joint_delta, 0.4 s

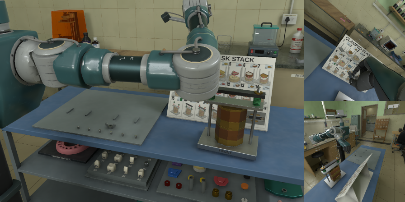R joints 102 92 -84 106 84 -73 18, 472 -445 1131, 0 0 -100, 100 -6 -1, 4, tips 16 37 124, 15 66 125, 7 44 66, -10 42 59, -22 40 53. Torso joints 725. Base. Camera -450 -585 1397, 86 29 -41, 31 -95 -2

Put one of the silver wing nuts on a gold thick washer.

R491564530393559487328496t501505499i501495499m500500500r500500500l500501499 B500500500
